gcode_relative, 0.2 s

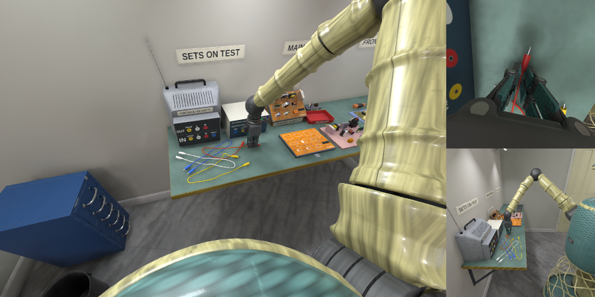R 675 -388 21, -2 -7 -100, -98 20 0, 10. Camera 127 -28 614, 67 -24 -70, -34 -94 0

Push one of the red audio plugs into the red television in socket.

G91 G1 X-0.1 Y6.6 Z21.3 A-0.2 B-0.6 C2.7 S0.0
